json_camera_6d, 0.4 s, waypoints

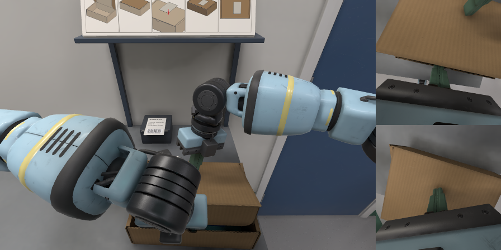R 16 116 493, -18 85 49, 88 -8 46, 0. L -25 202 386, 1 58 81, 100 2 -2, 0. Base. Head 0 36. Camera 511, 0 -81 -59
{"right": {"position": [0.016, 0.116, 0.493], "rotation": [-0.433, -0.516, 0.739, 0.884, -0.080, 0.461], "gripper": 0.000}, "left": {"position": [-0.025, 0.202, 0.386], "rotation": [0.027, -0.811, 0.584, 1.000, 0.018, -0.021], "gripper": 0.000}, "base": [0.000, 0.000, 0.000], "head": [0.000, 0.627]}

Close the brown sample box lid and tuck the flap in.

{"right": {"position": [0.016, 0.124, 0.494], "rotation": [-0.434, -0.510, 0.742, 0.883, -0.079, 0.462], "gripper": 0.005}, "left": {"position": [-0.025, 0.210, 0.390], "rotation": [0.026, -0.812, 0.583, 1.000, 0.017, -0.021], "gripper": 0.005}, "base": [0.000, 0.000, 0.000], "head": [0.000, 0.627]}
